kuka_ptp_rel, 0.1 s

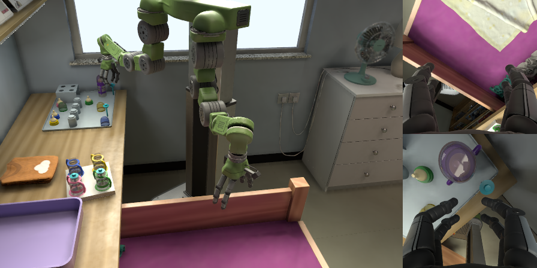R joints 86 9 56 38 134 129 -150, 114 -692 122, 0 1 -100, -96 -29 -1, 42, tips 19 -29 147, 18 29 146, -18 29 147, -18 -29 147. L joints 65 -17 81 51 114 154 -123, 253 568 194, 0 0 -100, 99 13 0, 126, tips 18 74 147, 18 -74 147, -18 -74 147, -18 74 147. Torso joints 725. Base. Camera 889 1141 977, -54 -64 -54, -78 63 3

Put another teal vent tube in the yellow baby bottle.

R: PTP_REL {A1 1.18, A2 2.66, A3 -2.54, A4 -1.32, A5 1.18, A6 -1.94, A7 0.01}
R: GRIP(42.6)
